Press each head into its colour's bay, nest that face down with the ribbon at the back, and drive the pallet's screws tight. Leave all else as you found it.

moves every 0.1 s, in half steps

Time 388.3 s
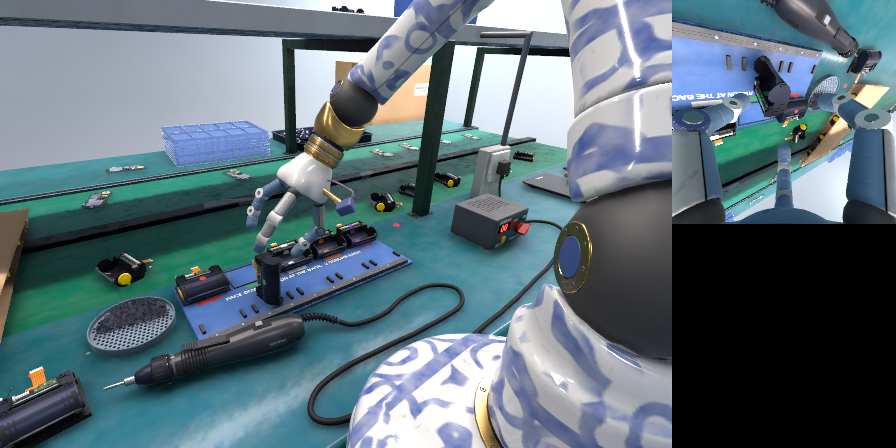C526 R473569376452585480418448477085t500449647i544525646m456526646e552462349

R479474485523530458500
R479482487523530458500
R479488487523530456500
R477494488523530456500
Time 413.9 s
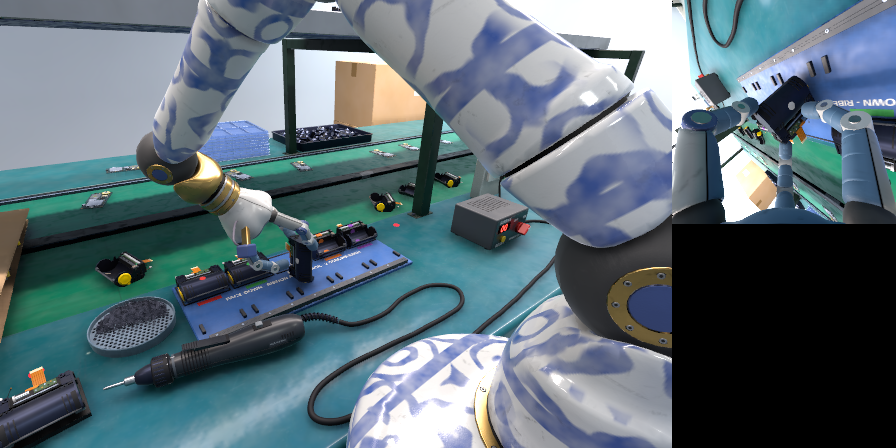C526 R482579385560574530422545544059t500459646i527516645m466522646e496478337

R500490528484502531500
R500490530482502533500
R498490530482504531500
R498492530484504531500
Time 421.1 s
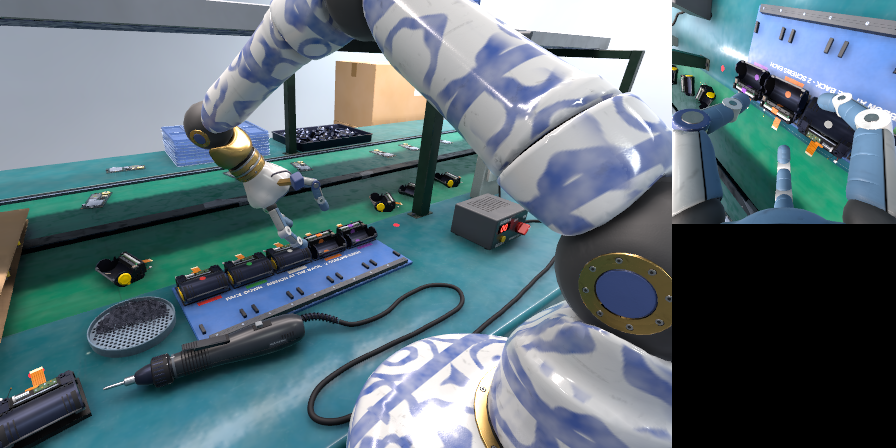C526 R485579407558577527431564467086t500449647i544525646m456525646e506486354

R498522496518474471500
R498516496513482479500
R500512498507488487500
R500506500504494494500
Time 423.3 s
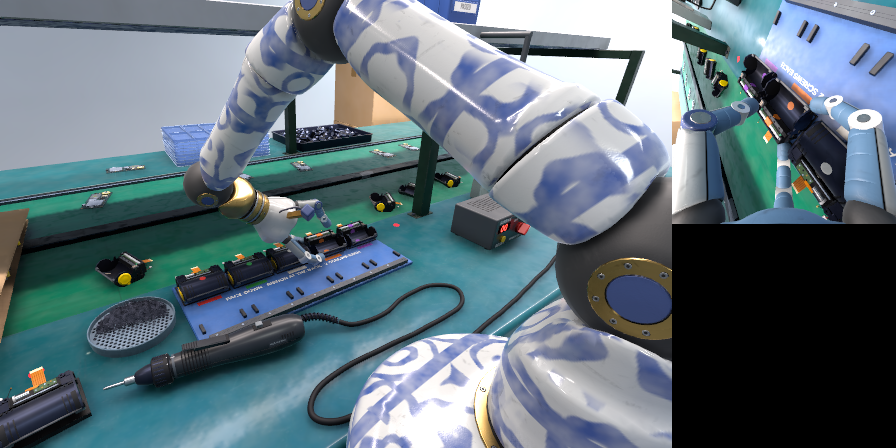C526 R490589408564563544448577463068t500459646i536520646m463521646e500490352

Rt500500501i499500500m501500500
Rt500502499i493497499m507497499
Rt500503499i491495499m509495499
Rt500505499i491495499m509495499
hold
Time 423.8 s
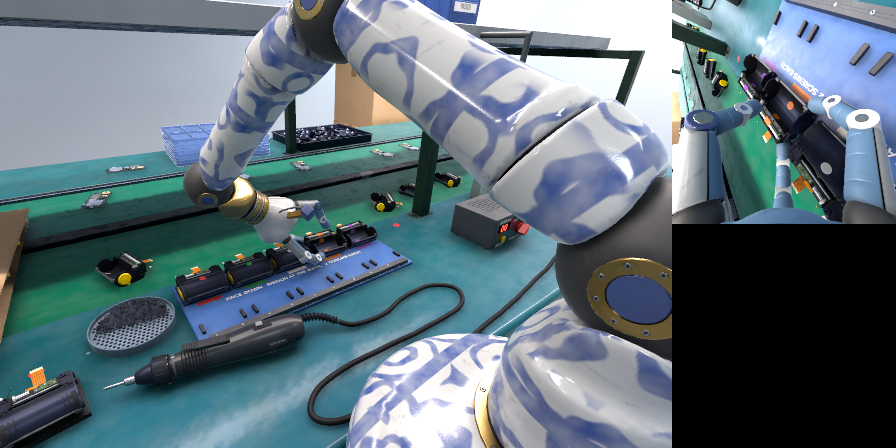C526 R490589408563563544448577463063t500464646i535518646m463519646e500490352

hold
hold
R502492502495500510500
R506484504485502521500
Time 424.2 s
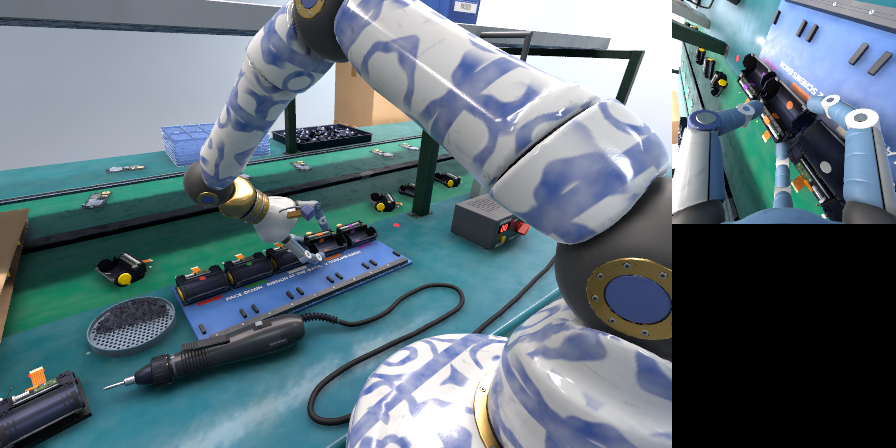C526 R490589408563564544448577463061t500465646i535518646m463519646e501489353

R510480505480502525500
R508480505478502530500
R508480505478502530500
R508480505478502530500
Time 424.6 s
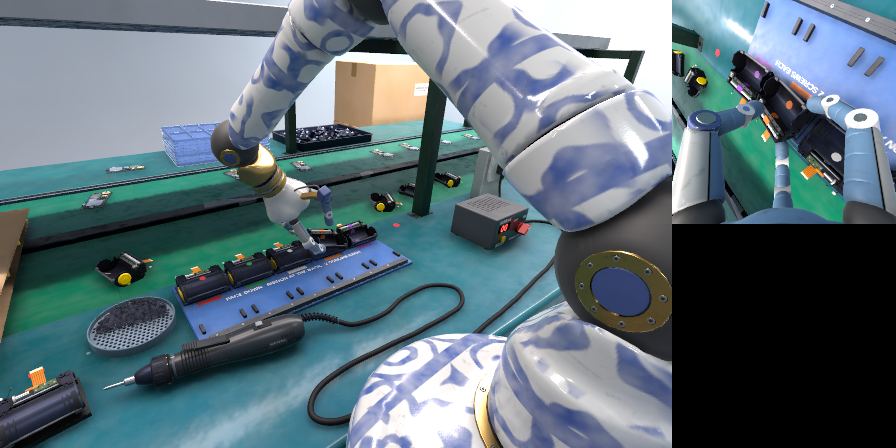C526 R491584409547582531432557453060t500466646i535517646m463518647e513480355

R506482506478500530500e571474517
R506482504478500532500e571478517
R508484503478500532500
R506484506478500532500
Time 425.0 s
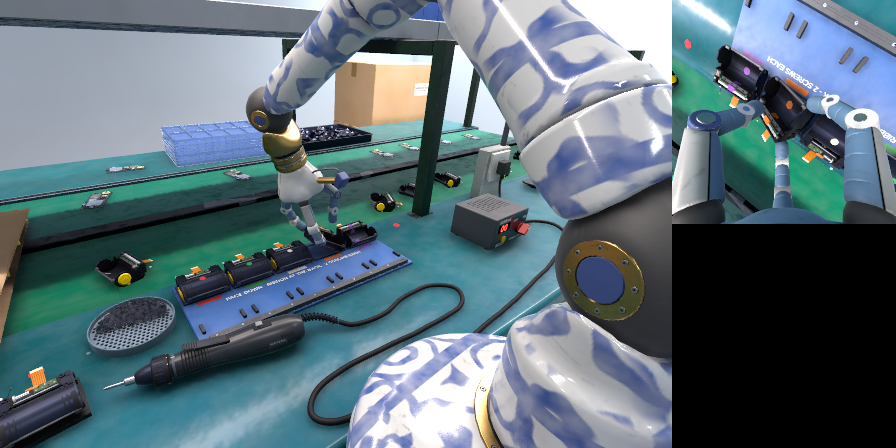C526 R492581409528594517422533447060t500466646i535517646m463518647e527475358

R506486506476500530500
R508486503476500530500
R510488501478500530500
R512490499478502530500
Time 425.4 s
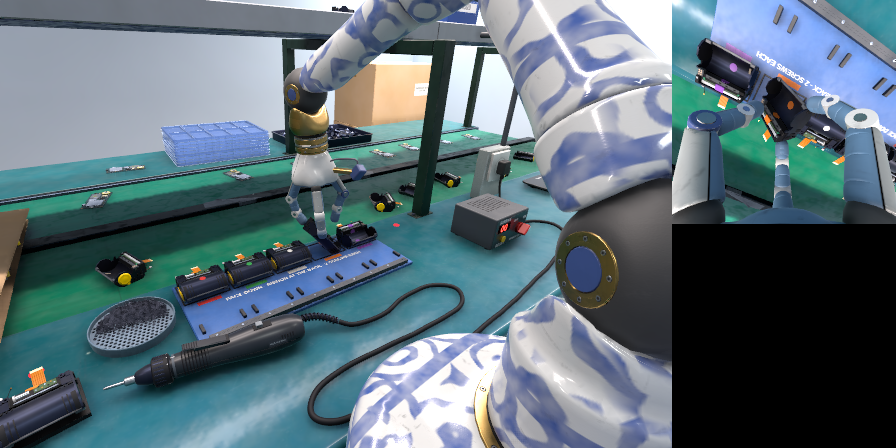C526 R492578410507600502418507443060t500466646i535517646m463518647e540475361

R516492497476502530500
R518492495476500530500t500497501i500502501m501501501
R520494493476500530500
R521498490474500530500t500498501
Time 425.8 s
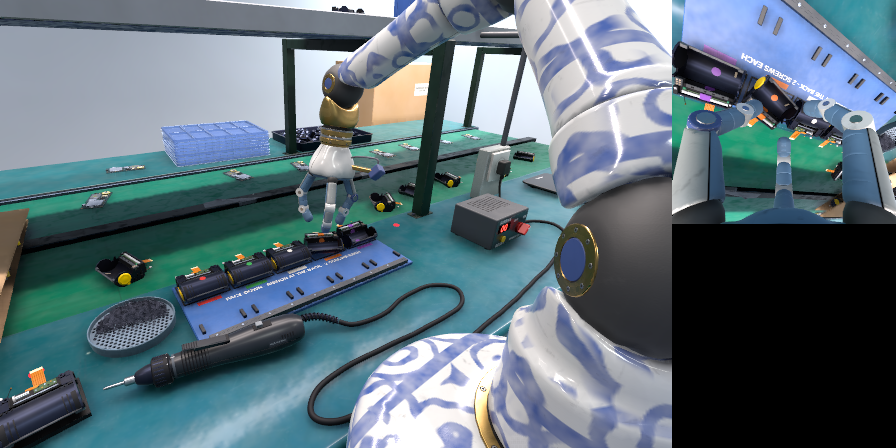C526 R495576408486598485419480445056t500464646i530518647m469518647e554478365

R525500488474502528500i502501500m499501500
R527502486474502528500
R527506484476502528500
R529508484476502528500
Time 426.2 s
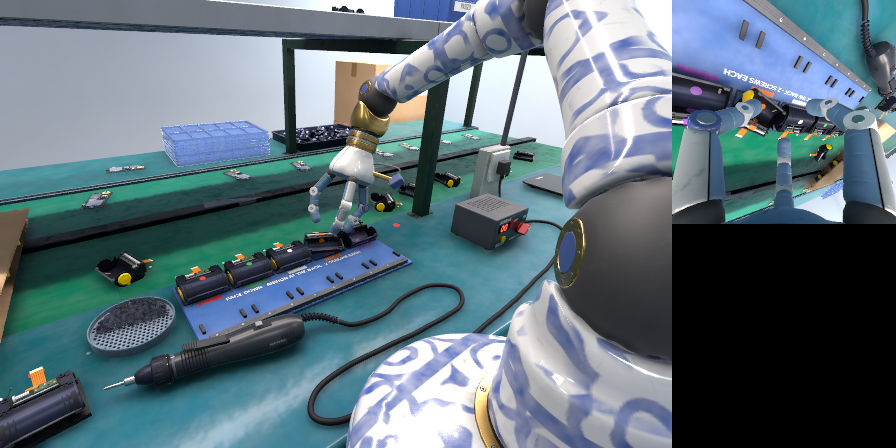C526 R500576405467589468425455452058t500463647i532519647m468519647e567485368

R529510482474502530500
R529512482476502528500
R525510484478502526500
R521508487481500521500
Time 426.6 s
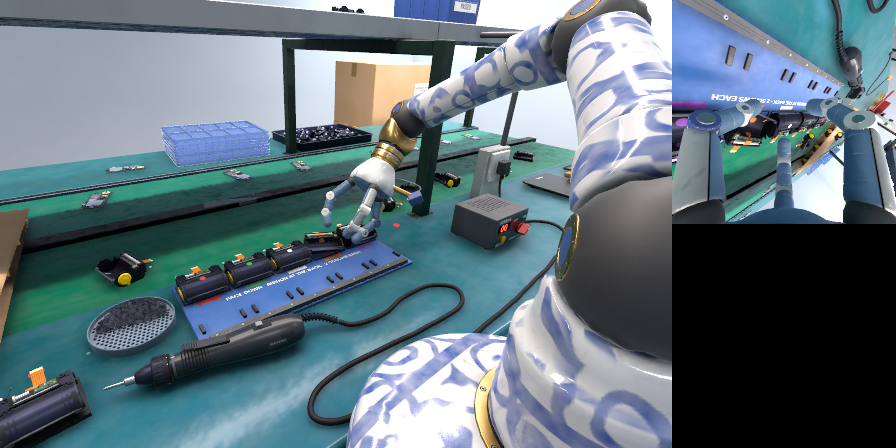C526 R505577401450574455436433462058t500463647i532519647m468519647e578495369

R515506489487500515500
R510504493493500509500
R504502496496500504500
hold
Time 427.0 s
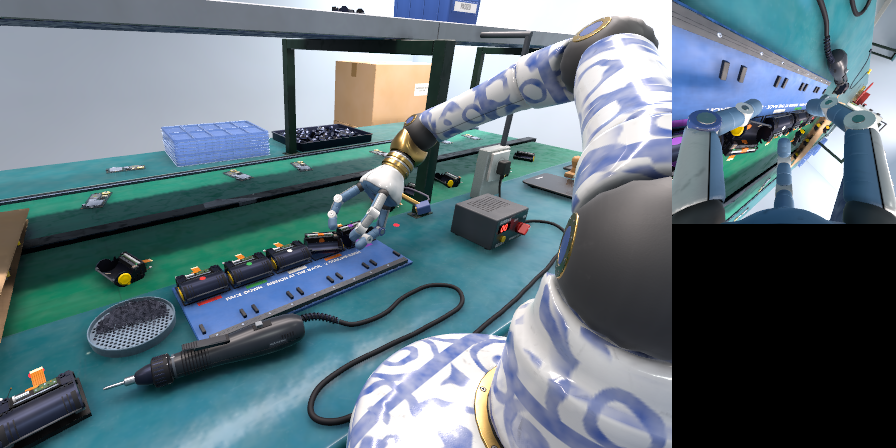C526 R507578400444567450441426467058t500463647i532519647m468519647e582500370

hold
hold
hold
R494490506497518490500t500505500i495497500m504497500
R489480511495534482500i491495500
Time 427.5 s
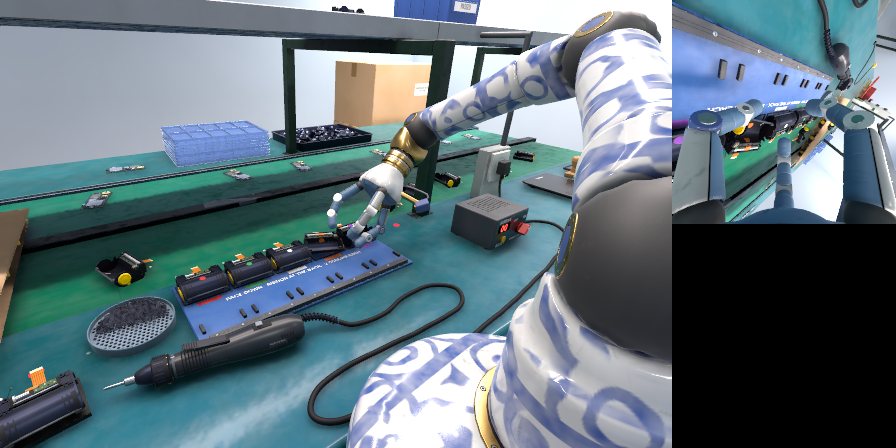C526 R506578400444567452438427471057t500464647i532518647m468518647e582499369

R485474513494544476500t500505500i496497500m504497500
R483474515494548474500t500505500i495497500m505498500
R483476517494550474500t500505500m505498500
R483478517494552474500t500502499i497498499m503499499e472440472
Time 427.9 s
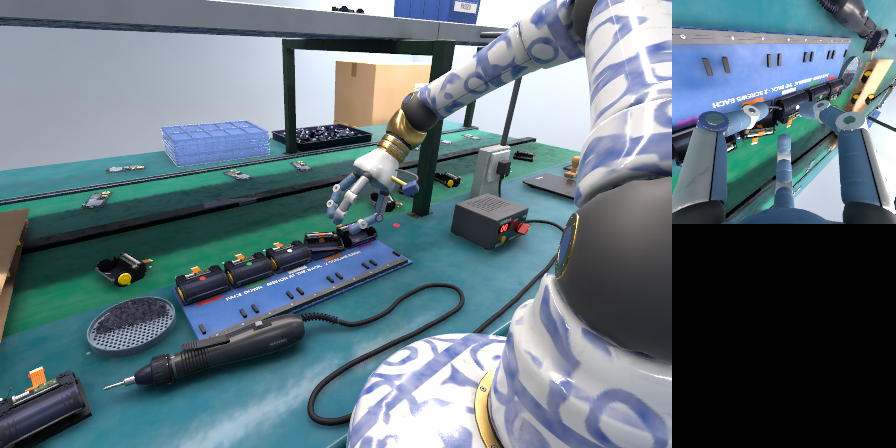C526 R503572404444577470419442502041t500472647i524514647m475515647e578486364

R483482517494552474500t500510497i487493495m512493495e464444474
R481484515494550472500t500503499i496498499m504498499e454446475
R481490515494550472500t500510497i489494496m511493496e444450478
R481494517496550474500t500496502i506503503m495502503
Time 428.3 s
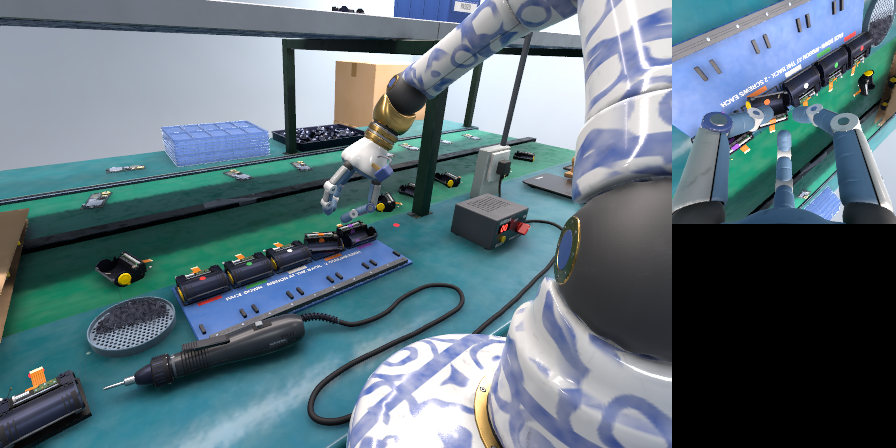C526 R500570408451586484415457531027t500477645i517510644m482511644e569475359

R479496517496550474500
R479498517494550474500m493504503
R479502515494550474500
R481506517494550472500
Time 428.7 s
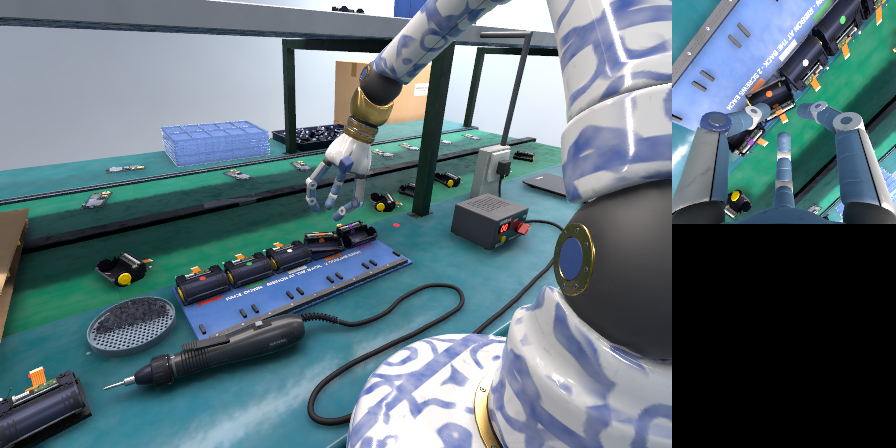C526 R496571412465593496426475562037t500473647i523513647m477513647e555468356

R481512517494550472500i501501500
R479518517494550472500
R479524517494550472500
R479528517496550474500
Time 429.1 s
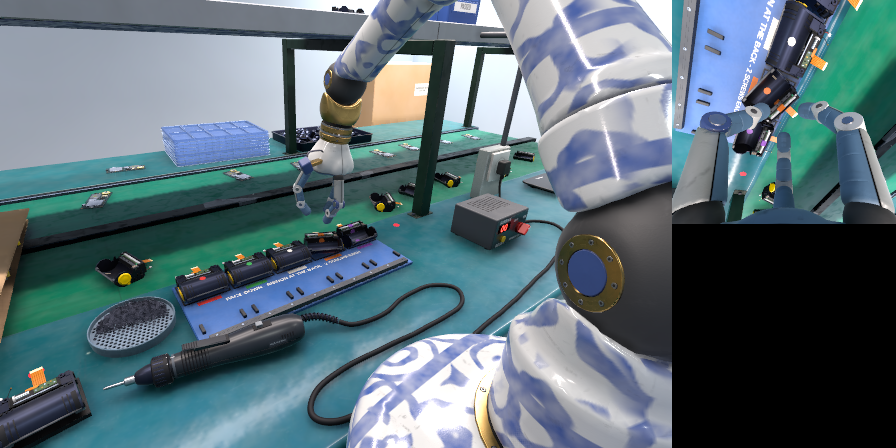C526 R492576416486599500453493588038t500473647i524514647m477513647e538470356

R483528515496544476500
R485526513497538480500
R489518509497526486500
R492512505499518490500
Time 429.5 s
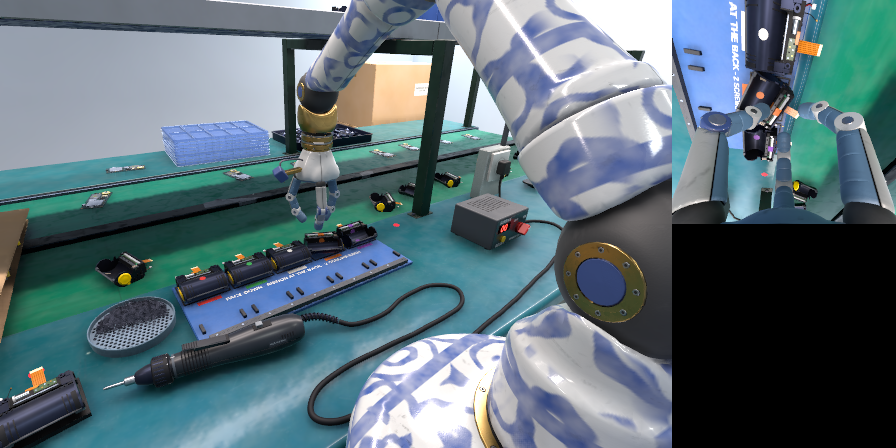C526 R489580418499600500475500597038t500473647i524514647m477513647e527476358

R498504502
hold
hold
hold
hold
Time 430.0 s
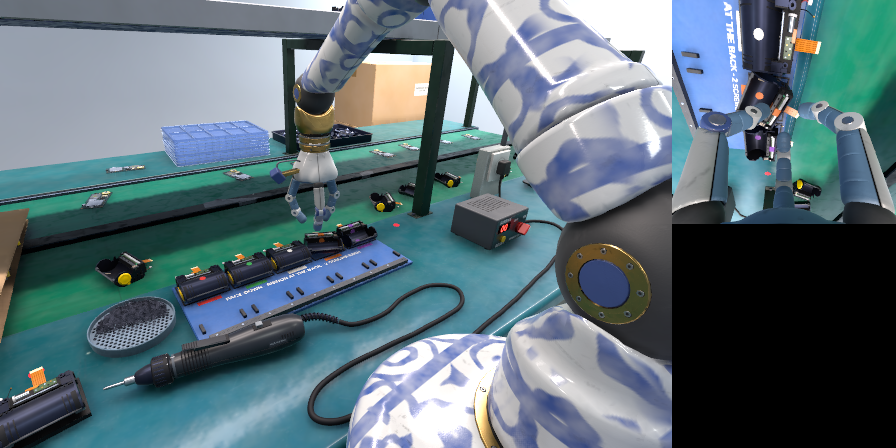C526 R489581418500600500477500597038t500473647i524514647m477513647e525476358

R500522502492500501500t500502499i497498499m502499499
R500542502488498499500t500506498i493496497m507496497
R500544504490498499500t500502499i498499499m502499499
R500528500496500500500t500503499i496498498m505498498
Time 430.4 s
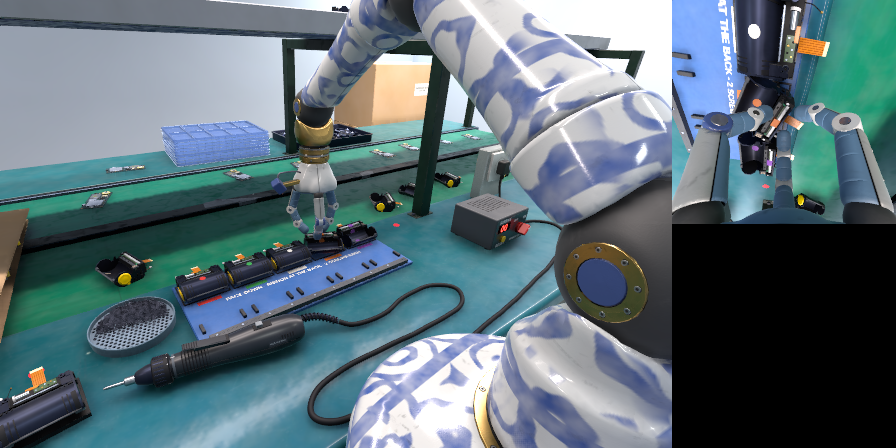C526 R489588419501600494476507597030t500477645i520511645m480511645e524482362

R500512500t500498501i502501501m498501501
Rt500501500i498499500m501499500
R500500500t500504499i495497499m505497499
Rt500505498i494496498
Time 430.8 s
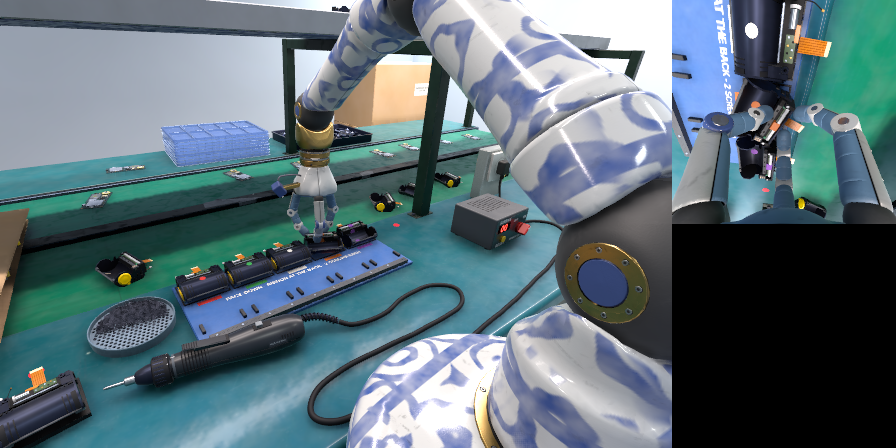C526 R489589419501600493477506597025t500478645i517510645m483510645e524483363

Rt500498501i503502501m497502501
Rt500496502i506503502m495503502
Ri502501502m498501502
R500500500i498499501m502499501
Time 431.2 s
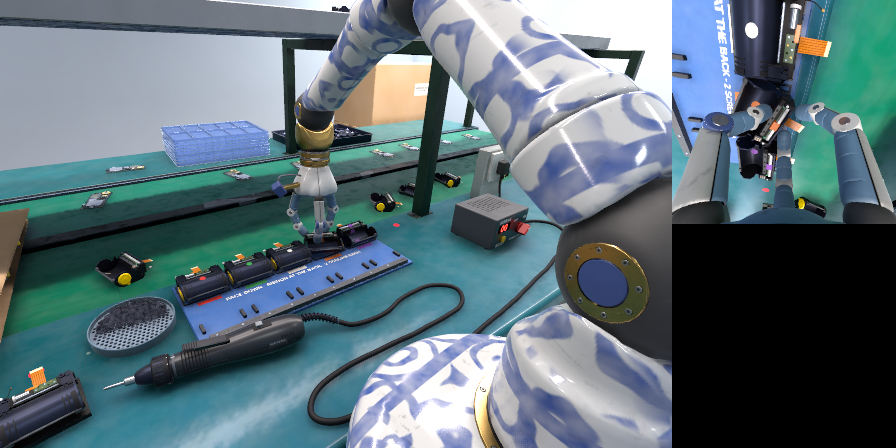C526 R489589419501600494477506597031t500475647i520511646m481511646e524483363

R500502500
Ri496498500m504498500
Rt500501500i498499500m502499500
Rt500505498i496498498m504498498
Rt500503500i498499500m501499500
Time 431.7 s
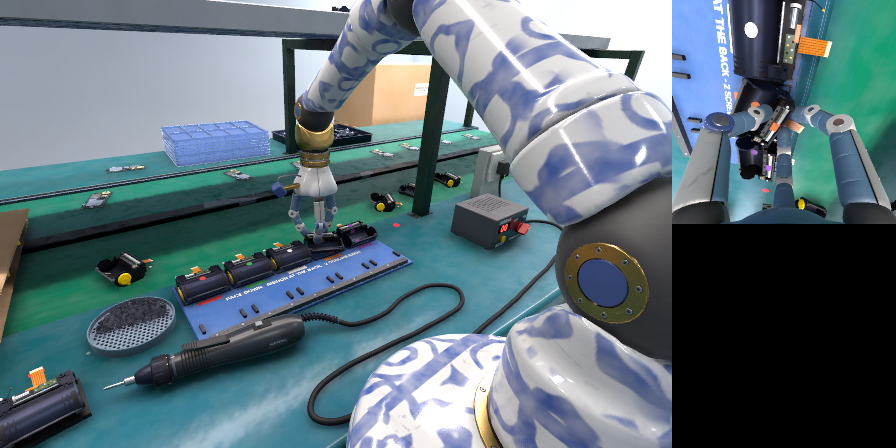C526 R489589419501600494477506597022t500477646i515509646m485509646e524484363

Rt500505500m502499500
Rt500501500i499499500m501499500
Rt500504498i495496497m505496497
Rt500505497i493495496m507495496
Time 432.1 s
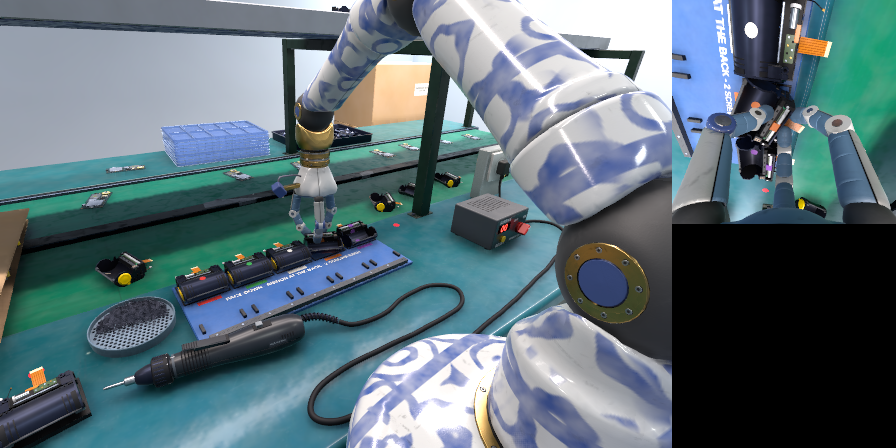C526 R489589419501600494477506597019t500478646i513508646m487508645e524483363

R500496500500496500500t500507497i493495496
R500494498500490500500m506496498
R498494496502482502500
R498498494504474502500i496496498
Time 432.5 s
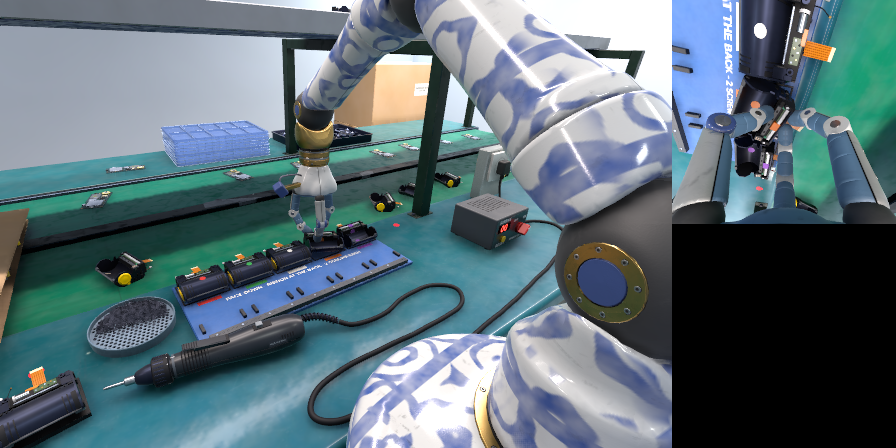C526 R489589418500600495468505594013t500479646i509507644m491507644e525483363

R498498494506468502500
R498500494506466502500
R498498496504470502500
R498498496504476500500
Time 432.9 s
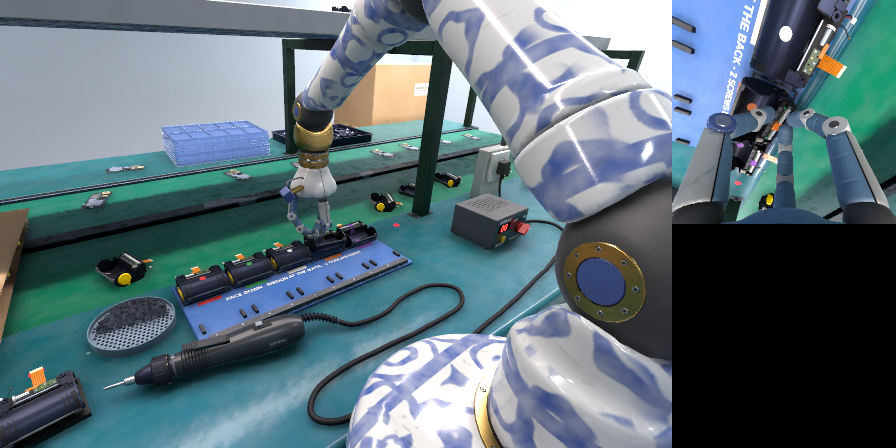C526 R489588417500600498447501585012t500480646i509507644m492507644e526480362

R498500498502484500500
R500500498502490500500
hold
R500498498500498500500
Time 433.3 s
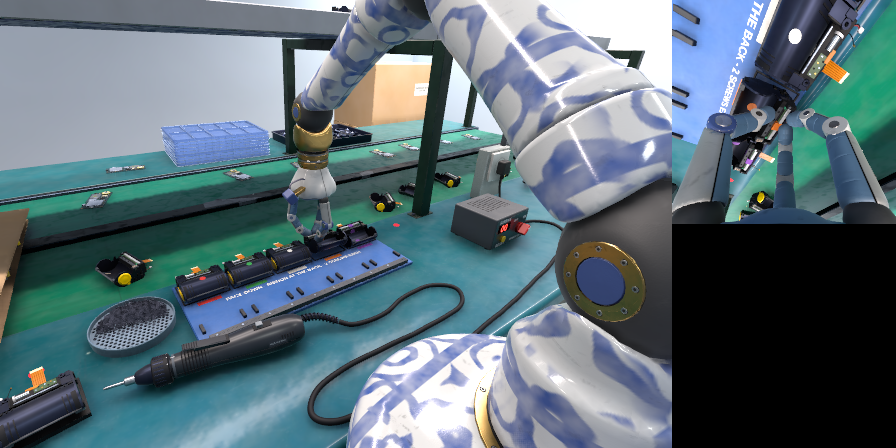C526 R489589417500600500442500581012t500480646i509507644m492507644e526480361

hold
hold
hold
R500498500508502505500
R498498500517502509500
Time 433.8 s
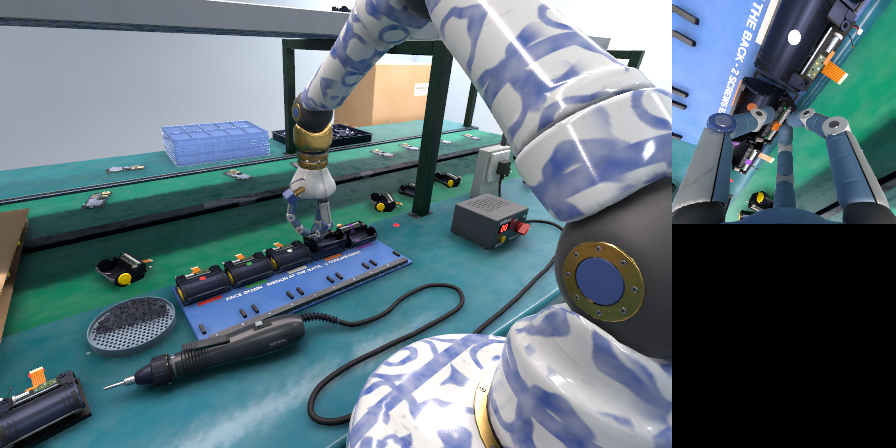C526 R488589417499600502442498581012t500480646i509507644m492507644e527479361

R500496496521502513500
R502498494523500514500
R504500494519500513500
R504500494515500511500
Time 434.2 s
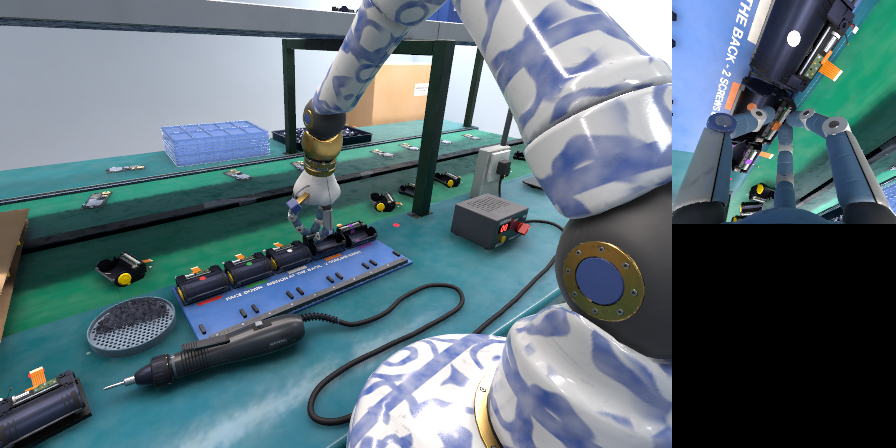C526 R488588417490598517444480580012t500480646i509507644m492507644e529472356

R502500496511500507500
R502498498506500504500
hold
hold
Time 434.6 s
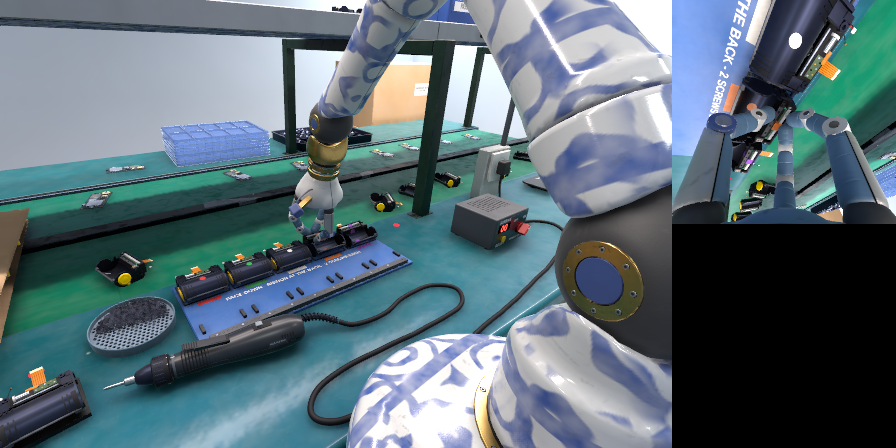C526 R488588416486597522444474579012t500480646i509507644m492507644e530470354

R500500500500500502500t500506498
Rt500503499i501499500m498499499
Rt500497500i509503502m491503501
Rt500493501i514506503m486506502
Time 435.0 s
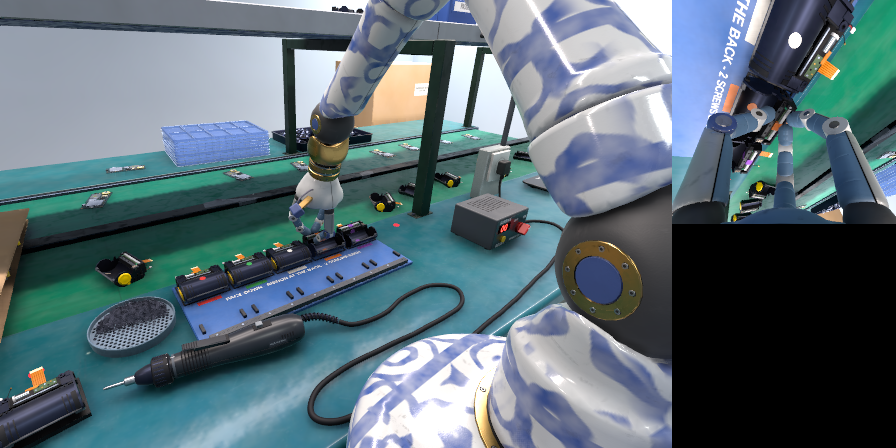C526 R488588416485596522445474579015t500480646i510508644m490508644e530470354

Rt500493501i515506503m486506503
hold
Ri504502500
Rm499501500
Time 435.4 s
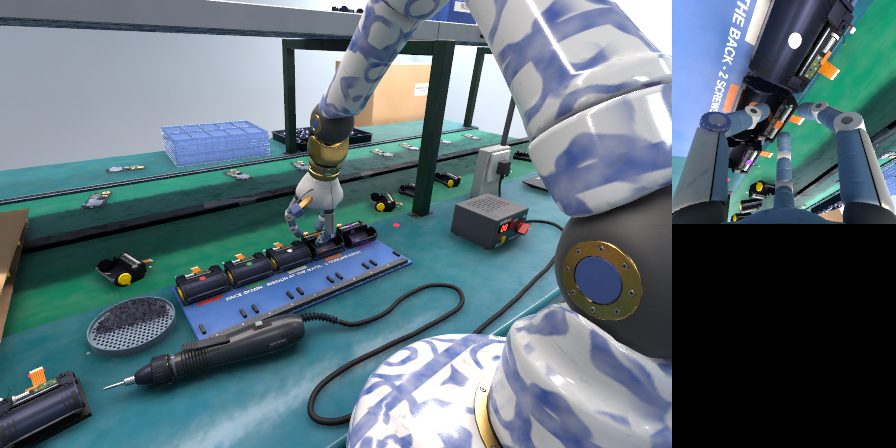C526 R488588416485596522445474579039t500473647i524513647m476514647e530470354

R502498498
R504484496
R504470494
R503468492
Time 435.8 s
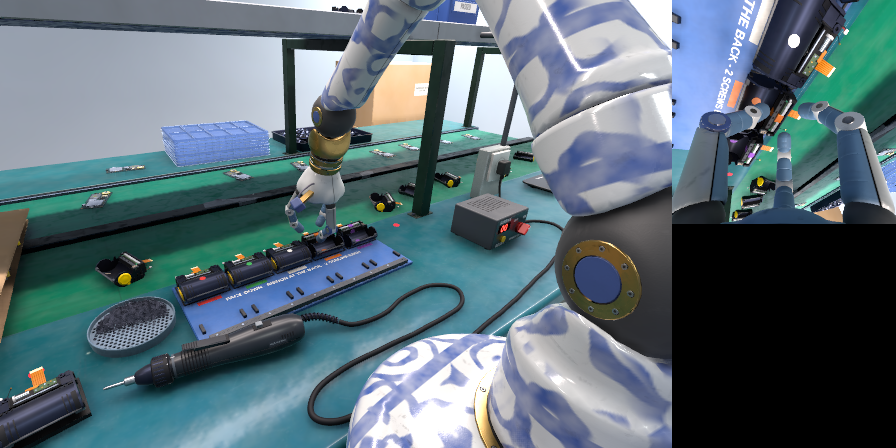C526 R489584415485596522445473579038t500473647i524513647m477514647e531468353

R504476494
hold
R502496500
R500500500
hold
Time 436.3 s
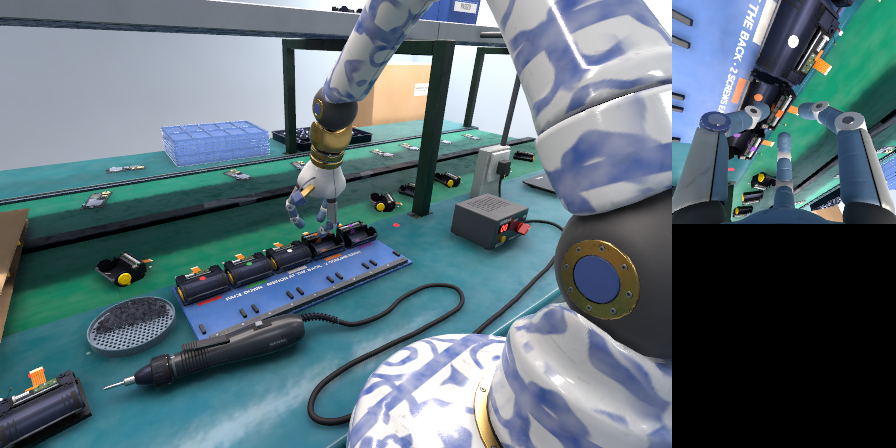C526 R489582415485596522445474579038t500473647i524513647m477514647e532466351

R500498500500498498500t500498500i502501500m498501500
R498492498499488488500t500492500i507504500m493504500
R496486494496476476500t500487500i511507500m488506500
R491480493494468468500t500483500i515509500m485508500
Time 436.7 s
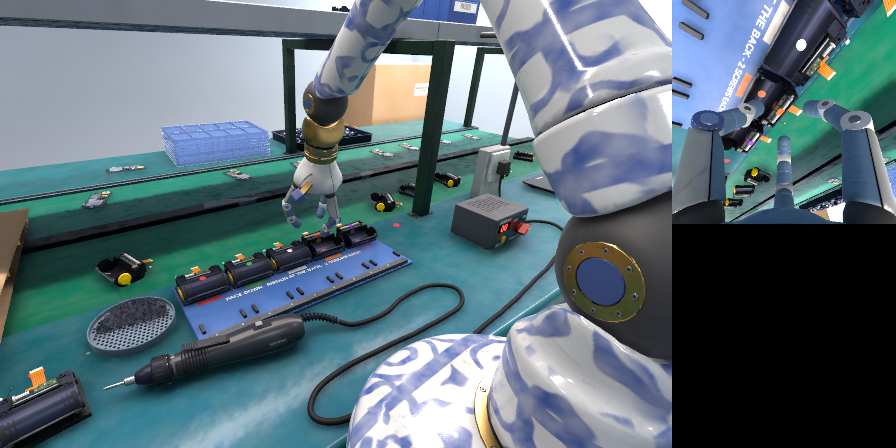C526 R489580414494598519433482572056t500463647i531518647m469518647e530467350

R491480493492464465500t500486500i513507500m487507500
R491482493494462464500
R493484492494462464500
R493488492494462464500
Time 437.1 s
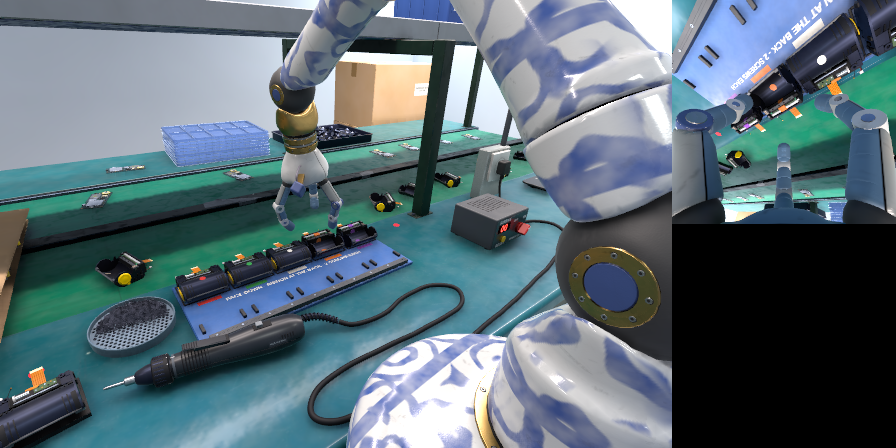C526 R488576412514598515414504551079t500452647i541523647m459524647e523469350

R491492493493464462500
R491496491493464462500
R491498491494462464500
R493500490492462465500
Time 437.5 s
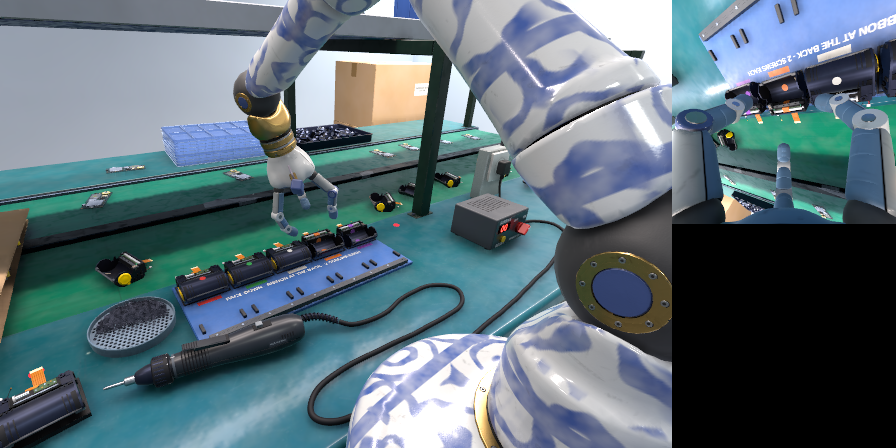C526 R487575411534592517408529525080t500452647i542523647m459524647e515474350

R493502490494462464500e466526502
R491506491494462464500
R493510490494462464500
R491514489494464464500
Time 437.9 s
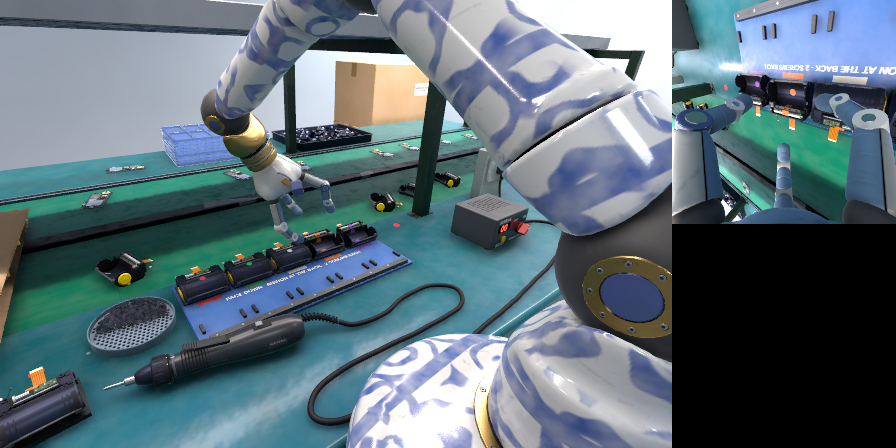C526 R486577409551582525415553498080t500452647i542523647m459524647e508479350

R493518488494464464500
R493522490494462464500
R493524490494464466500
R493522490494468470500
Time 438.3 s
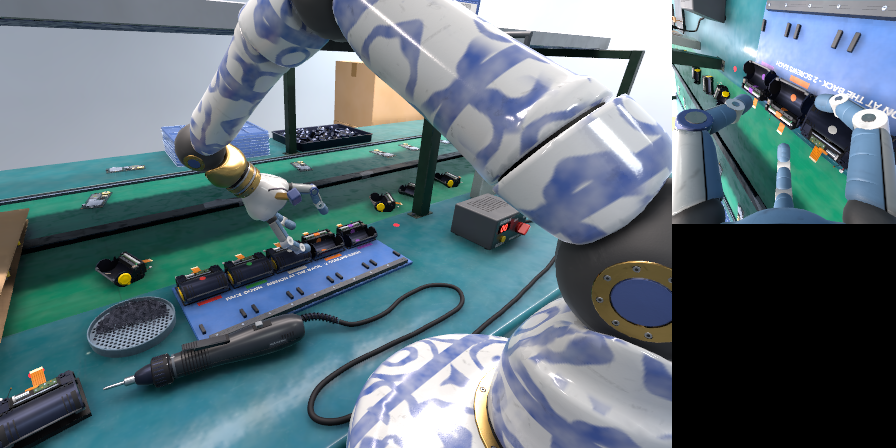C526 R485581407562570536435571474080t500452647i542523647m459524647e500485348

R495518492496474474500
R498512494499480482500
R498508496499488490500
R500504498
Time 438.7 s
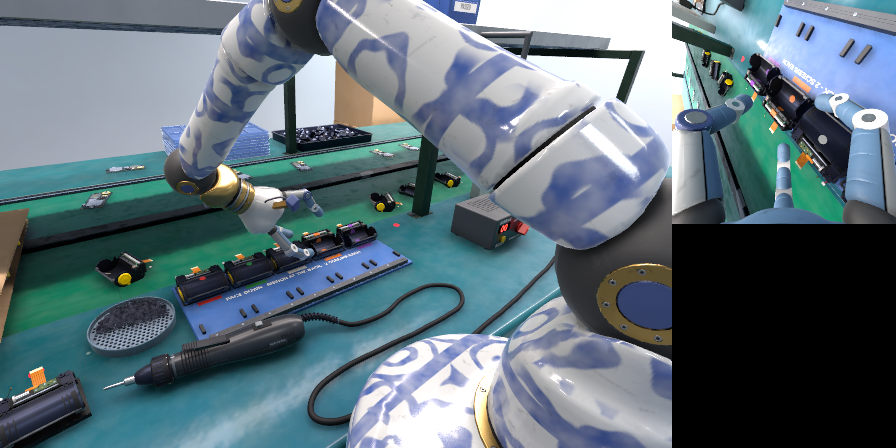C526 R485583406564563543447577466080t500452647i542523647m459524647e495488346

R500502500500498498500
hold
hold
hold
R513512507498496502500
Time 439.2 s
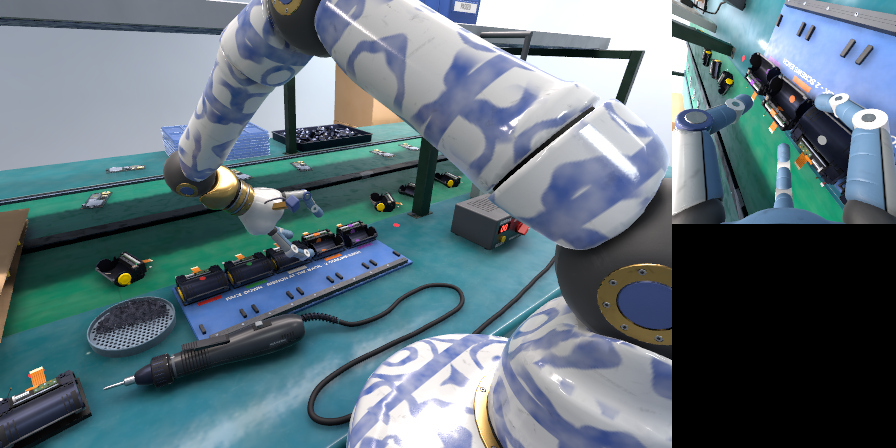C526 R485583406564563544448578465080t500452647i542523647m459524647e495489346

R523522512496494506500
R523522514
R515514509500498502500
R506508506500498500500
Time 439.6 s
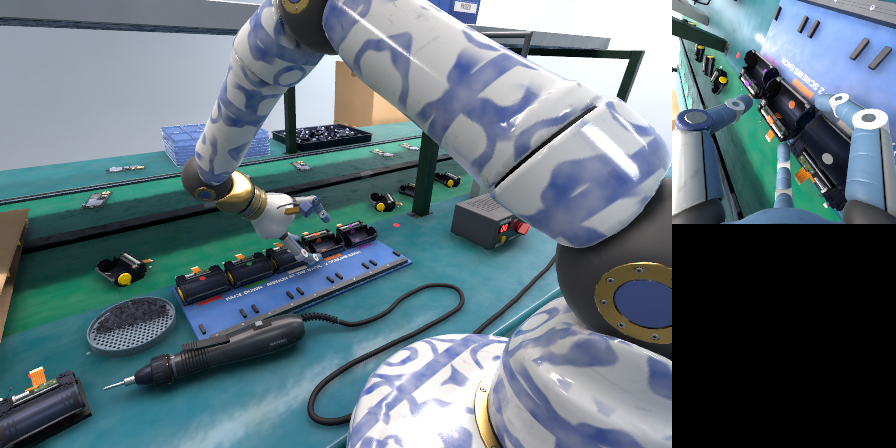C526 R489588409561565544447576463080t500452647i542523647m459524647e497488348

hold
hold
hold
R502500500t500506500i495498500m505497500
R502502502t500511500i490495500m509495500
